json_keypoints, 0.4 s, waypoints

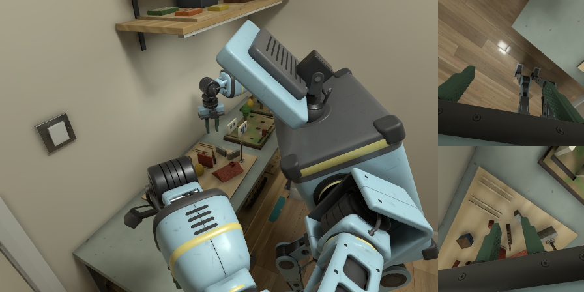R 443 -424 125, 0 0 -100, -91 -41 0, 33. L 408 301 243, -1 0 -100, 0 -100 0, 110. Base. Camera 290 624 741, 10 -82 -56, -100 -9 -4
{"right": {"points": [442.9, -423.1, 245.1, 466.7, -412.6, 125.0, 418.4, -434.6, 125.3]}, "left": {"points": [409.0, 300.6, 363.3, 408.2, 236.1, 243.1, 408.0, 366.1, 243.6]}, "base": [0.0, 0.0, 0.000]}

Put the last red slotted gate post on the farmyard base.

{"right": {"points": [516.1, -300.1, 222.0, 532.8, -282.3, 101.9, 499.3, -319.5, 102.2]}, "left": {"points": [408.8, 300.8, 364.3, 408.1, 236.2, 244.1, 407.9, 366.2, 244.5]}, "base": [-0.1, 0.1, 0.000]}
